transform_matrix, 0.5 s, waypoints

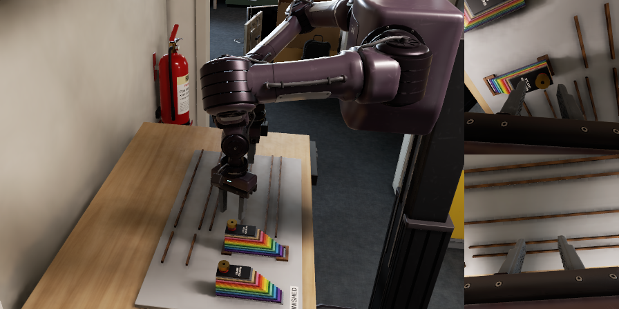R 360 -223 894, 0 0 -100, 2 -100 0, 48. L 379 63 886, 0 1 -100, 91 -42 0, 46. Base. Camera 262 1047 1632, 11 -86 -50, -99 -14 3
right matrix: 1.000 0.020 0.003 0.360 0.020 -1.000 0.001 -0.223 0.003 -0.001 -1.000 0.894; gripper: 0.048
left matrix: 0.416 0.910 0.002 0.379 0.910 -0.416 0.006 0.063 0.006 0.000 -1.000 0.886; gripper: 0.046
base: 0.000 0.000 0.000

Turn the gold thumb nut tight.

right matrix: 1.000 0.020 0.003 0.360 0.020 -1.000 0.001 -0.222 0.003 -0.001 -1.000 0.894
left matrix: 0.415 0.910 0.001 0.379 0.910 -0.415 0.007 0.125 0.007 -0.003 -1.000 0.952
